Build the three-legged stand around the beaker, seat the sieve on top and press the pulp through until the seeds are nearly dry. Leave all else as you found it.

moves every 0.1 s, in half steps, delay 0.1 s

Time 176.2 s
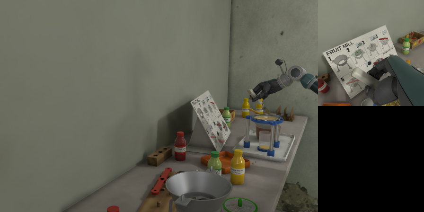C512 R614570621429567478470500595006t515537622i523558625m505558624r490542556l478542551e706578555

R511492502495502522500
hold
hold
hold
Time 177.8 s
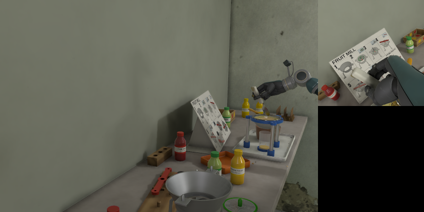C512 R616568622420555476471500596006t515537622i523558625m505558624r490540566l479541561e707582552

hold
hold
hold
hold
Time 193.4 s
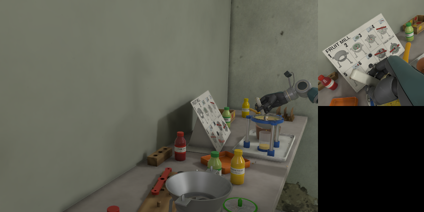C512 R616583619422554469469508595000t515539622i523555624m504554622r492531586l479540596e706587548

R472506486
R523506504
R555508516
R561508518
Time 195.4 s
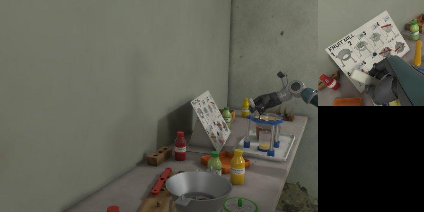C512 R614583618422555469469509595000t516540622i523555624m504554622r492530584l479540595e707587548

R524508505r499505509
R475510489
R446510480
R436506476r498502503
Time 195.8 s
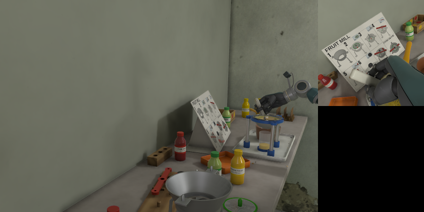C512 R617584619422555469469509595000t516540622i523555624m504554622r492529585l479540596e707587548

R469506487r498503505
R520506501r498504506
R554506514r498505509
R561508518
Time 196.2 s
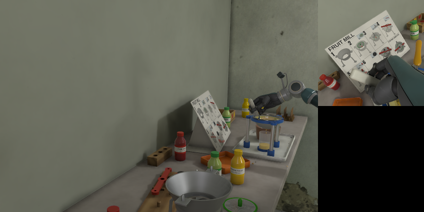C512 R614584618422555469469509595000t516540622i523555624m504554622r491529585l479540596e707587548

R526508507r499506509
R475510489
R445510481r502503502
R436506476r502504504
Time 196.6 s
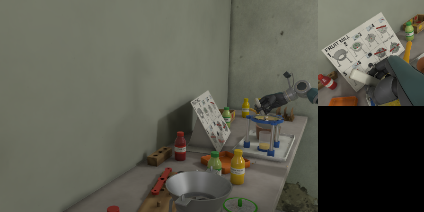C512 R616584619422555469469509595000t516540622i523556624m504554622r489529585l479540596e706587548

R471506485r501505507
R520506501r501506509
R554508514l501501500
R561510518
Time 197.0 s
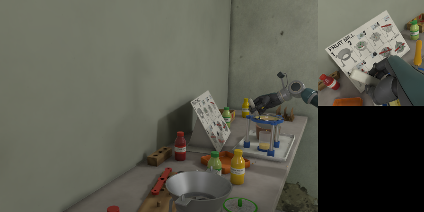C512 R614584618422555469469509595000t516540622i523556624m504554622r492530584l479540596e707587548

R526508507
R477512490r498501503l501500500
R446512483r497501505
R436508476r497502507
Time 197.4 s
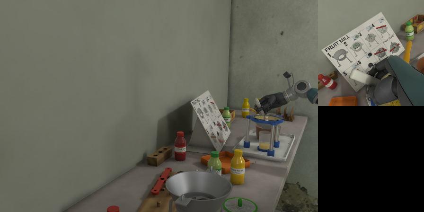C512 R617584619422555469469509595000t516540622i523556624m504554622r493530584l479540595e707587548

R471504485r497504508
R520506501r498505509l500502502
R554506514
R562508517
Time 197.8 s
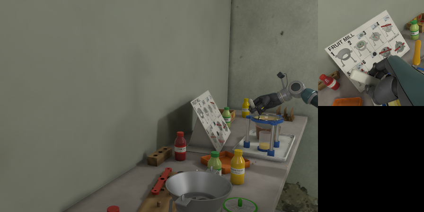C512 R614584618422555469469509595000t516540622i523556624m504554622r490529586l479540596e707587548

R526508507
R477512490
R446512483r502504502l502500499
R436508476r501505503l502500498
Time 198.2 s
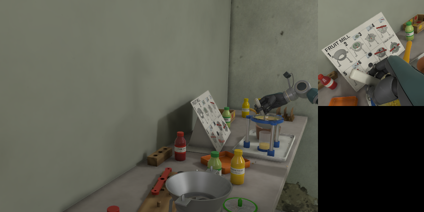C512 R617584619422555469469509595000t516540622i523556624m504554622r489528586l479540596e707587548

R469506487r501506504
R520506501r501506507
R536506507r501505509l501501501
R519506503r499505509
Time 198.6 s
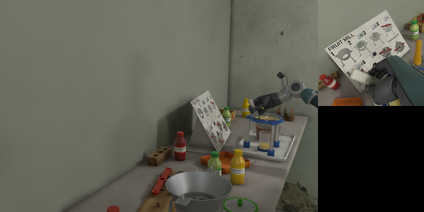C512 R614584618422555469469509595000t515540621i523556624m504555623r493531584l479539595e706588548

hold
hold
hold
hold
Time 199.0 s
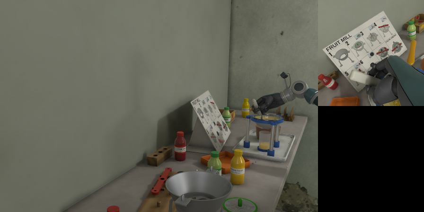C512 R615584619422555469469509595000t515540621i523556624m504555623r492530584l479540596e706588548

hold
hold
hold
hold
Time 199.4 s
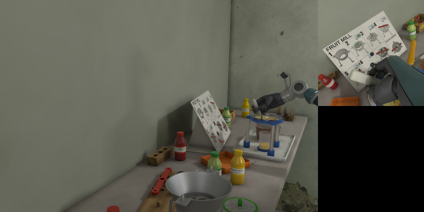C512 R615584619422555469469509595000t515540621i523556624m504555623r492530584l479540596e706587548

hold
R498498496
R498490496
hold
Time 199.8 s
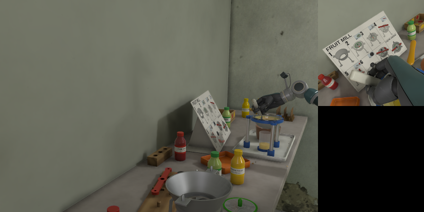C512 R615584618422555469469509595000t515540621i523556624m504555623r492530585l479540596e706587548

R498496496
hold
hold
hold
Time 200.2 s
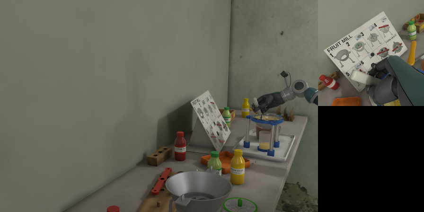C512 R615583618422554469469509595000t515541621i523555624m504555623r492531586l479540596e706587548

hold
hold
R503500500
R526502509494500500500
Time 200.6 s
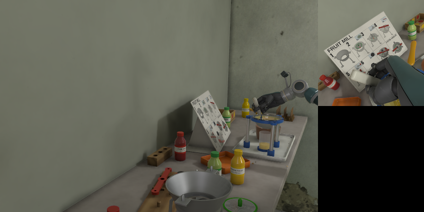C512 R615583618422554469469509594000t515541621i523555624m504555623r492531586l479540596e706587548

R538504514491500498500
R505506504490500496500
R462508491488500495500
R438508483487500497500
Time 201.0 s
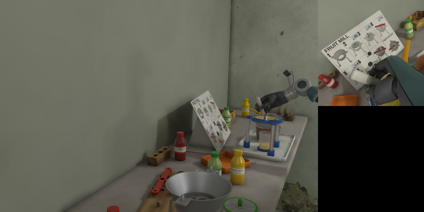C512 R618583620423553466469515594000t515540621i523555624m504555623r492531586l479540596e705585550

R443506483487500497500
R491506498487500497500
R539508513487500500500
R562508519
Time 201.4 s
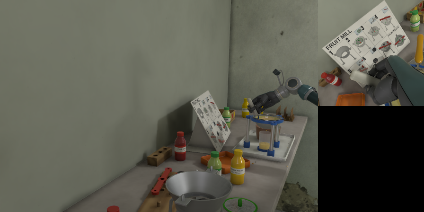C512 R612583619425554461469524592000t515540621i523555624m504555623r492531585l479540596e703583552

R551508515
R506510500
R461510484
R437508478
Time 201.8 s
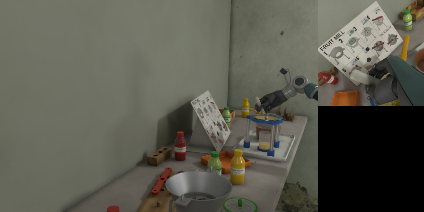C512 R619583621425553460469525592000t516540621i523555624m504555623r492530585l479540596e705582552

R445506479r498501504
R491506492r498501505
R538506509r498502506
R561506518r498504508
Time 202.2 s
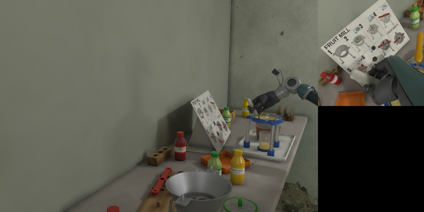C512 R610583618425553460469525592000t516540622i523556624m504554622r491529585l479540595e701583553

R551506515r499506509
R504508498r500506509l501501501
R461510484r502503502l501500500
R439508476r502504503
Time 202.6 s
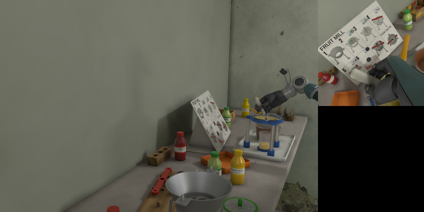C512 R619583621425553460469525592000t516540621i523556624m504554622r489529586l479540596e705583552

R446506480r501506505
R490506494l500502501
R538506509r499505509l500503502
R562506517r499505509l499504503
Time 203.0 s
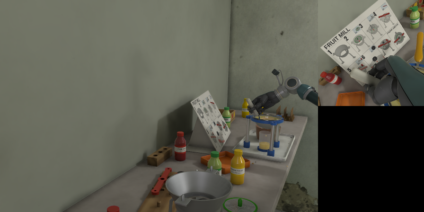C512 R610584618425553460469526592000t516540621i523556624m504554622r492530583l479539595e701583553

R552508516
R506510500
R461512484r498502503l502499499
R439510476r498503505
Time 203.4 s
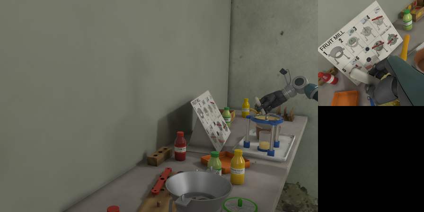C512 R618583621425553460469525592000t517540621i523556624m504554623r492530585l478540596e703583552

R445508479r498504507l502498499
R490506494r498505509l501500500
R538506509l501501501
R561508518l501503501
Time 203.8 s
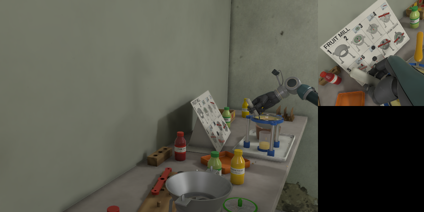C512 R612584619425553460469526592000t517541621i523556624m504554622r490529585l479538595e702583552

R551508515
R504508498r502503503l501502500
R461512484r502505505
R440508477r501506505l502500500
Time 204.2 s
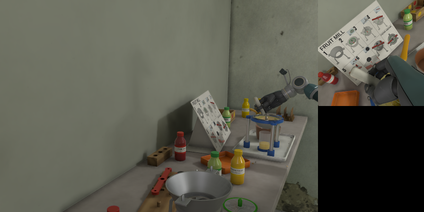C512 R617584620425553460469525592000t517541621i523557624m504554622r490529584l479539595e703583552

R447506478r501506507l501501502
R491506492r500506509l501501503
R538506509l501502503
R561508518r498501504l500502500
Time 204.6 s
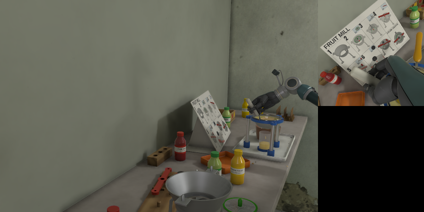C512 R611584618425553460469526592000t517541621i523557624m504554622r493530584l480539595e701583552

R552510516r497503505
R504510498r497504508l499504500
R461512484r498505509
R440508477l500501501
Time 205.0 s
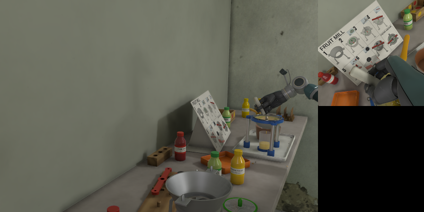C512 R619584621425553460469525592000t518541621i524557624m504554622r491529585l479540595e704583552

R446506480l501501502
R490506494
R536506507
R561508515r502503502l502500500
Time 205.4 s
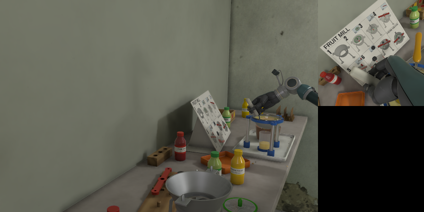C512 R611584618425553460469526592000t518541621i523557624m504554622r490529585l478540596e700583552

R554508514r502504503l502499500
R506508500r501506505l502499500
R462510486r500505507l502500500
R440508477r499505509
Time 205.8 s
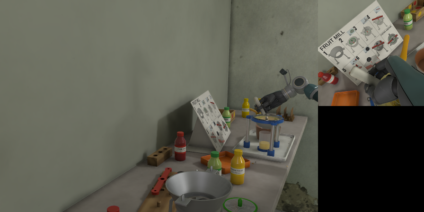C512 R619584621425553460469525592000t518541621i523557624m504554622r492529584l478539596e704583552

R445506479r499505509l502502500
R490506494
R530506508
R532506506r499502503
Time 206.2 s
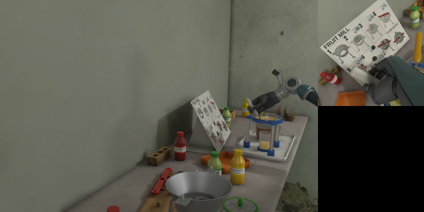C512 R611584618425553460469526592000t518541621i523557624m504554622r492529584l478539595e700584552

R513506500r498503506
Rr498505508
R497506497r498505509l502502502
hold
